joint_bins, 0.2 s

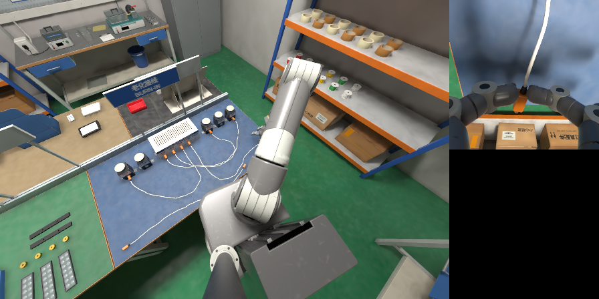R joints 46 58 3 106 -38 7 -28, 452 -392 853, 12 -16 -98, 95 29 7, 8, tips 0 -18 158, 30 106 171, 0 13 160, -30 104 172. Torso joints 930. Base. Camera 1 130 1783, 46 -20 -86, -39 -92 0

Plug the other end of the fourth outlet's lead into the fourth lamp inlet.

130 121 137 135 117 125 113 0 128 128 128 128 127 129 128 128 128 128 124 129 128 128 128 128
